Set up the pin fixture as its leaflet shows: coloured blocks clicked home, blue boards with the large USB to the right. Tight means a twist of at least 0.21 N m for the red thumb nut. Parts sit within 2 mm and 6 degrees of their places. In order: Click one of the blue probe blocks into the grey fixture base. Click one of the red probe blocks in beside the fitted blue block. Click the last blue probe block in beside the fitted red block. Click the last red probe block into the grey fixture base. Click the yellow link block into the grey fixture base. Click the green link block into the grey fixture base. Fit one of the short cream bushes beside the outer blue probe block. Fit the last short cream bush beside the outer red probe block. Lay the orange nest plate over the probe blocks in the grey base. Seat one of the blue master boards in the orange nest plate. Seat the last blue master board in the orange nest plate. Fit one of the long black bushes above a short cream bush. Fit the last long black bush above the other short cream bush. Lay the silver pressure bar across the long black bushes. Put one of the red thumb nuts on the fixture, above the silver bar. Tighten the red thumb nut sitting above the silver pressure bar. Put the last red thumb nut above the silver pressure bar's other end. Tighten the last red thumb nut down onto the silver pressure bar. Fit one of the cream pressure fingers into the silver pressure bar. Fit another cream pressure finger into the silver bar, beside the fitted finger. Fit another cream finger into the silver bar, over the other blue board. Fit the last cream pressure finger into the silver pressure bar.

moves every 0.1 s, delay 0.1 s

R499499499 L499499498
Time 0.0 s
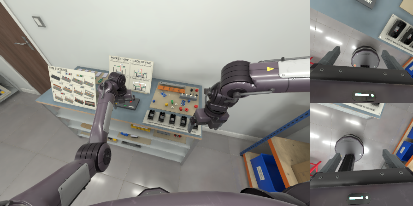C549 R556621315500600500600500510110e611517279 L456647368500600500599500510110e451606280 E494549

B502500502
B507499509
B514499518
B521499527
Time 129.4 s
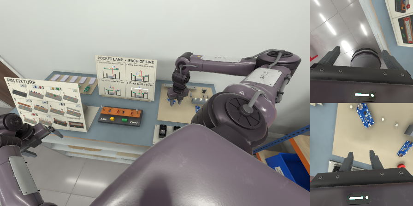C552 R538649364499600500597501523042e594556323 L374647299500600500565500576110e430606232 E451552

R551503503501519499500e515497477
R551504503501517500500e514499476
R550508503500514500500e510500481
R546513502500511500500
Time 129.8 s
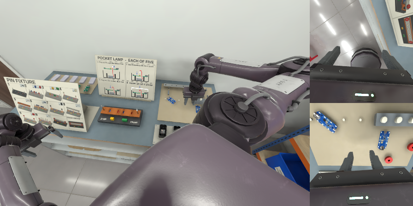C552 R560651366500600500600500494042e602554311 L374647299500600500565500576110e430605232 E451552

R535519502500507499500
R525523501500503499500
R512521500
R504516499
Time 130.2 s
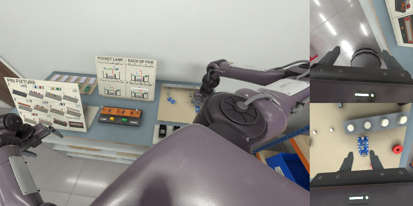C552 R576659367500600499598500483042e603554308 L373647299500600500565500576110e430606232 E451552

R500508499501500500500
hold
hold
hold
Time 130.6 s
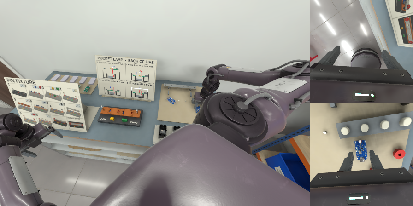C552 R577664367500600500598500482042e603554309 L373647299500600500565500576110e430606232 E451552

hold
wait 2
R499499499
hold
hold
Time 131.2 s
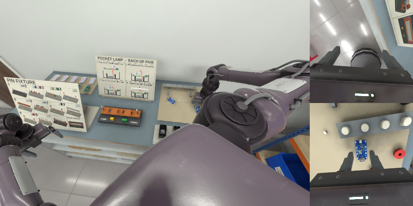C552 R577664367500600500598500482042e603554309 L373647299500600500565500576110e430606232 E451552

hold
R500504499
R501509499
R501510499
R500509499
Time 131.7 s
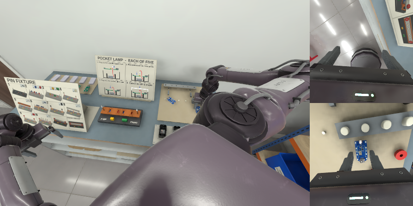C552 R577666367500600500598500482042e602555311 L373647299500600500565500576110e430606232 E451552

R500505499e498504503
hold
hold
R500499499500500500460
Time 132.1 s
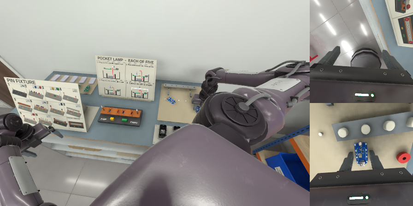C552 R577669367500600500598500482042e602556311 L373647299500600500565500576110e430606232 E451552

R500499499500500500460
R500499499500500500460
hold
hold
R500499498500500500469
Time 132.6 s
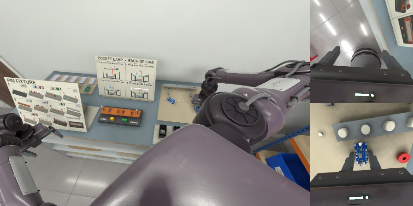C552 R577669367500600500598500482031e602556312 L373647299500600500565500576110e430606232 E451552

hold
hold
R499490499
R496480498
R486475497500498500500
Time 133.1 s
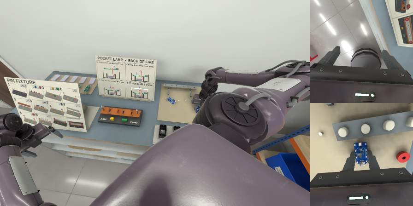C552 R577667367500600500598500482031e602556311 L373647299500600500565500576110e430606231 E451552

R474475497500496500500
R460479497500493500500
R451483496500489500500
R447488496500486500500e485502525
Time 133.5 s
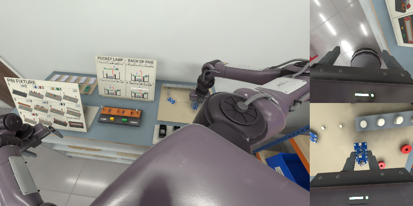C552 R566657367500600500599500489031e602554311 L373647299500600500565500576110e430606232 E451552

R446491495500484500500e482502528
R446492495500482500500e478500531
R446492495500480500500
R446492495500479500500
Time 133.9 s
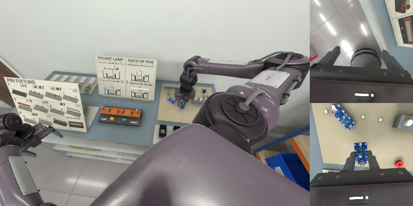C552 R540653365501600500599499516031e592554326 L374647299500600500565500576110e430606232 E451552

R446492495500478501500
R446492495500477501500
R446492495500476500500
R446492495500476500500
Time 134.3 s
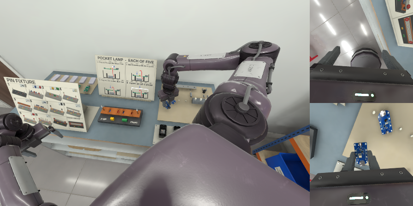C552 R519650364500600500589500545031e581553336 L374647299500600500565500576110e430606232 E451552

R446492495500476500500e453494525
R447492495500477500500e451491521
R446491496500477501500
R446492495500478501500
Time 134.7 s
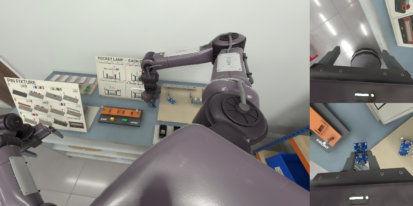C552 R492647362501600500564500577031e556550348 L374647299500600500565500576110e431606231 E451552

R446492495500479500500
R447492495501480500500
R447492495501481500500e444493501
R447493495500483500500
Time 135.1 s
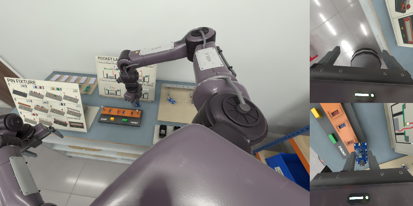C552 R468644360500600500536500593031e534548351 L374647299500600500565500576110e431606231 E451552

R446494496500485501500
R448501495500488501500
R452510495501490500500
R465520496
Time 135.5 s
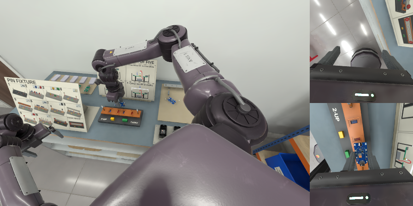C552 R448643359500600499518501598031e517548348 L374647299500600500565500576110e431606231 E451552

R480527497
R493525499500500501500
R499519500
R502510500
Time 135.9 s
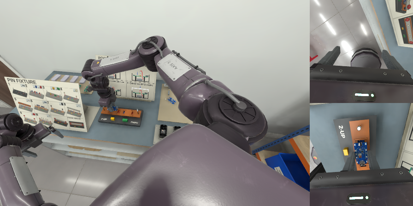C552 R437653358501600500513500599031e504554344 L375647299500600500565500576110e432606231 E451552

hold
hold
hold
hold
hold
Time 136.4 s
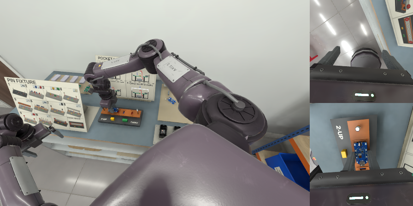C552 R437656359500600500513500599031e504556344 L374647299500600500565500576110e431606231 E451552

R501498498
hold
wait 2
R502502499
R502505499
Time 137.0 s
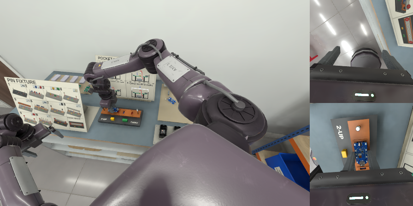C552 R437656359500600500513500599031e504556344 L374647299500600500565500576110e431606231 E451552

R502506499
R501504498
R500503498
R500503498
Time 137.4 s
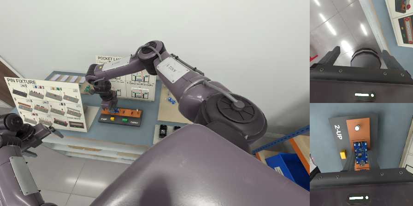C552 R437659359500600500513500599031e503557343 L374647299500600500565500576110e431606231 E451552

R501503499
R501502499
hold
hold
R501499499500500500510
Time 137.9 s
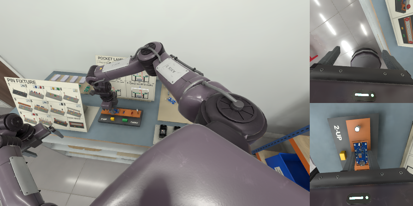C552 R437660359500600500513500599031e503558343 L374647299500600500565500576110e431606231 E451552

R501499499500500500509
hold
hold
hold
hold
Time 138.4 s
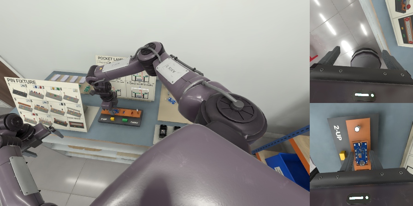C552 R438660359500600500513500599040e503558343 L374647299500600500565500576110e431606231 E451552

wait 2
R503491499
R508483500500499500503e506488503
R520483504500494500500
R533487508499487500500
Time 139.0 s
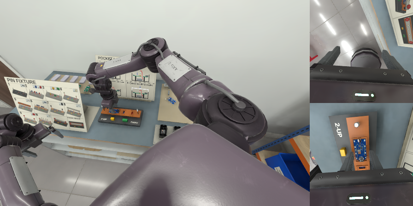C552 R440655359500600500511500599040e505555344 L375647299500600500565500576110e432606231 E451552

R543492510497478500500
R549496512496471499500
R550498512495466498500
R547498511495463498500e523489504
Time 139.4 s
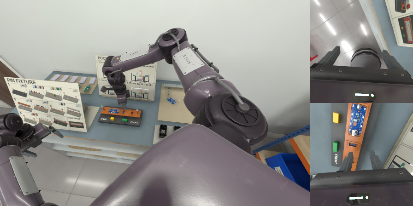C552 R459653364501600496475505597043e520550349 L374647299500600500565500576110e431606231 E451552

R545498510495461497500e517492502
R543498509496461496500e516498502
R542499510496461496500e512497501
R541499510497461496500
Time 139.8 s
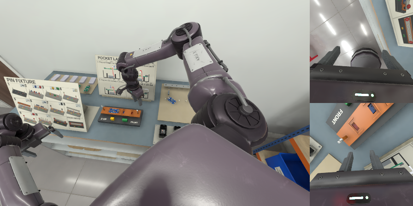C552 R478652369510599492426513566043e531547351 L374647299500600500565500576110e431606231 E451552

R541499511498461495500e510497500
R541498511499461495500e514500500
R542499511499461494500
R543499513500461494500e521502499
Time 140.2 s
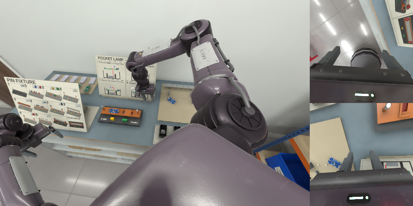C552 R496652375520598497403520513043e539545351 L374647299500600500565500576110e431606231 E451552

R546499514501462495500e532508497
R547499514501462495500e543511493
R548499515502465496500e544512490
R547501515502470496500e545512486
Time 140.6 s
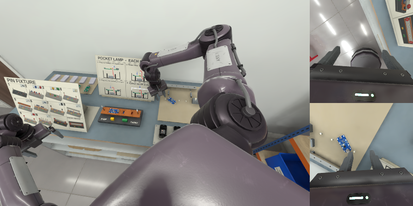C552 R516652381525596512414528458043e554547349 L374647299500600500565500576110e431606231 E451552

R540505512502479497500e536511486
R532509508502487498500e525509488
R519512505501493499500
R508513502
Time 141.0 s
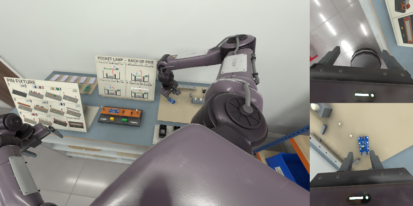C552 R532656387524595521430532437043e571552342 L374647299500600500565500576110e430606231 E451552

R501508500
R500502498
hold
hold
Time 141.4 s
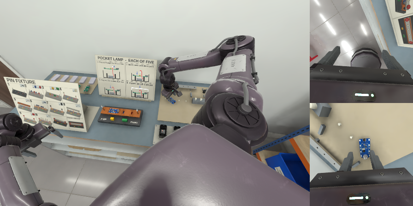C552 R534659387524595521430532436043e571552342 L374647299500600500565500576110e431606231 E451552

R500500499496501505500
R500502499492501509500
R500503499491500511500
R500502499491500511500
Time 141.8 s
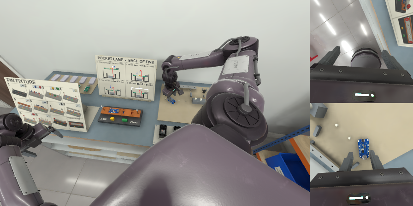C552 R533660387516598514427521435043e574553341 L374647299500600500565500576110e431606231 E451552

R500501499490501510500
R500503498491501509500
R500509498495500506500
R501515498
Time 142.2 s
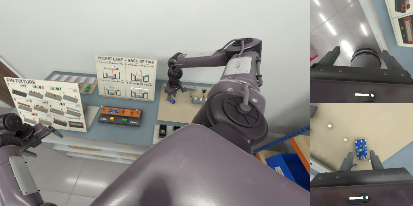C552 R533662387502600500425502434043e575553340 L374647299500600500565500576110e430606231 E451552

R500516499
R501513499
R500507498
hold
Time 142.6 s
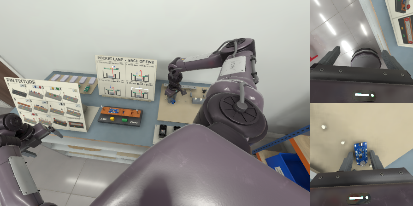C552 R533669387501600500425501433043e573554341 L374647299500600500565500576110e430606231 E451552

hold
R501498499500500500460
R500499499500500500460
R500499499500500500460
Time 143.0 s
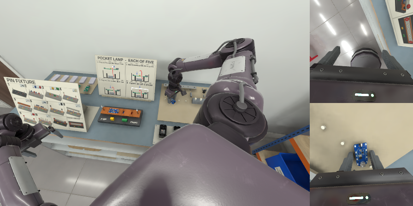C552 R533669387501600500425500433043e572554342 L374647299500600500565500576110e430606231 E451552

hold
R500498499500500500465
hold
hold
hold
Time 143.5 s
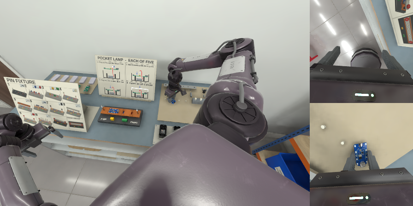C552 R533668387501600499425500433029e572554342 L374647299500600500565500576110e430606231 E451552

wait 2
R499490498
R497480497500501500500
R487474492500506501500
R475474486499513502500
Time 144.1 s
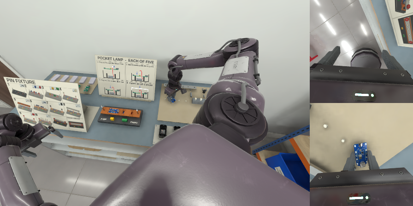C552 R532663386501600500424500435029e574554340 L374647299500600500565500576110e430606231 E451552

R465477483498524502500
R458481481498533503500
R458485481498538505500
R462488482499540506500
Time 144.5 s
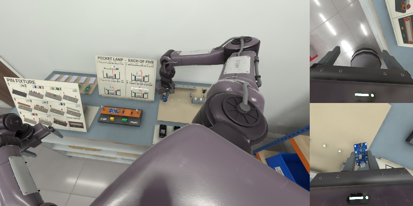C552 R516654379496600498405495470029e574553341 L374647299500600500565500576110e430606231 E451552

R466490483500540506500
R467490485500540505500
R467490486501541505500
R468491487502541505500
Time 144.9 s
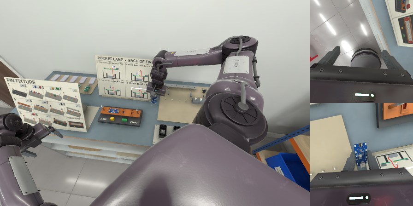C552 R499649372487599505408486537029e571553342 L374647299500600500565500576110e430606231 E451552

R469491487503540505500
R469491487503540504500
R468491486504540503500e466497515
R467490485505541502500
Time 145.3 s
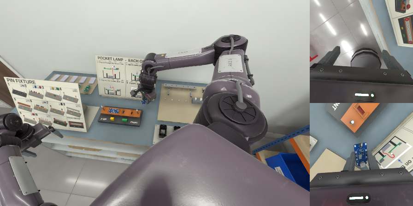C552 R487646368487598516440480578029e566553345 L374647299500600500565500576110e430606232 E451552

R464489484505541502500
R462492481505539502500
R459499480504534501500e427495506
R460508480503527500500e424490499
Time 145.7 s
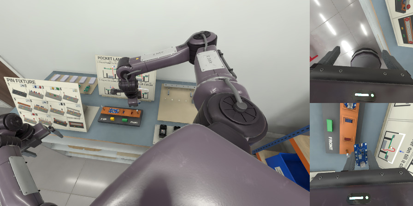C552 R468644360500596528499472596029e536551351 L374647299500600500565500576110e431606231 E451552

R471518486502515500500e445496495
R485527491
R496527496
R501520499
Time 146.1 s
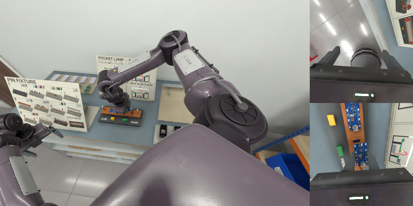C552 R460653356504595530512470595029e522552350 L375647299500600500565500576110e432606232 E451552

R501510499
hold
hold
hold
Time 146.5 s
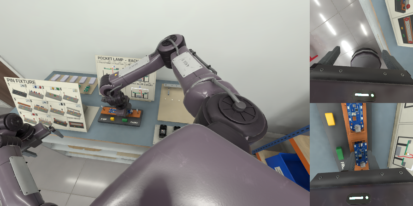C552 R460657356504595530512470595029e520555349 L374647299500600500565500576110e431606231 E451552

R500502499501501500500
R500505500
R500505499501500499500
R500504499
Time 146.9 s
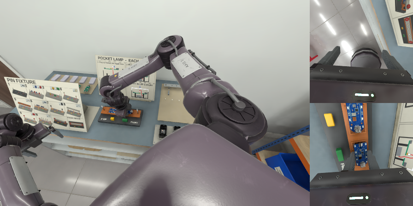C552 R460658356504595531512469594029e519555349 L374647299500600500565500576110e431606232 E451552

R501504499
R501506499
R501507499
R501508499
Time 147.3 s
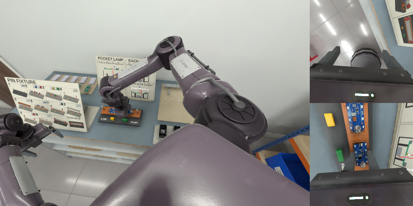C552 R459659357504595531512469594029e518556350 L374647299500600500565500576110e431606232 E451552

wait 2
R501503499
R501498499
R501497499
hold
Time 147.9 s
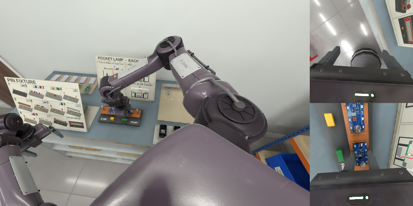C552 R459658356504595531512469594029e519556349 L374647299500600500565500576110e431606232 E451552

hold
R501500499
R501502499
R501504499
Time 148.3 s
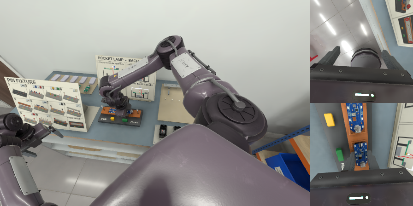C552 R460658356504595531512469594029e519555349 L374647299500600500565500576110e431606232 E451552

R501503499
hold
hold
R501500499
R501498499
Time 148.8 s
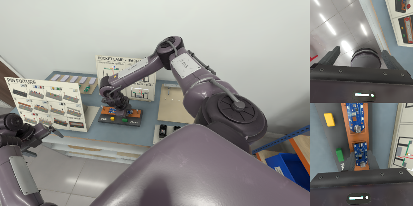C552 R459659356504595531512469594029e519556349 L374647299500600500565500576110e431606232 E451552

R501497499
R501497499
hold
R501500499
